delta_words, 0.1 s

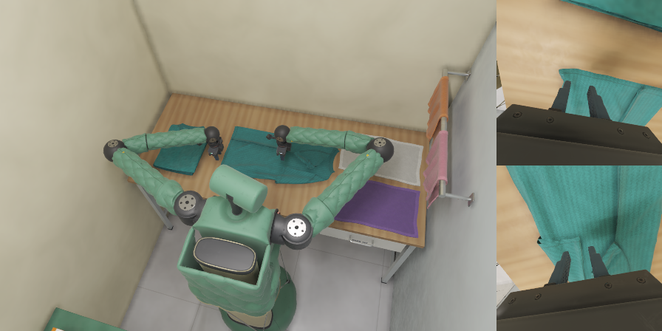R 33 1755 1173, 1 100 0, 27 0 96, 35. L -347 1765 1203, 0 100 0, 28 -1 96, 32. Base. Camera 2698, -8 84 54, 100 10 0

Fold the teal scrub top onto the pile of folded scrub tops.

R left 15 down 1 away 4 tipaway 0 L left 9 near 21 tipaway 0 open 3 B500500500
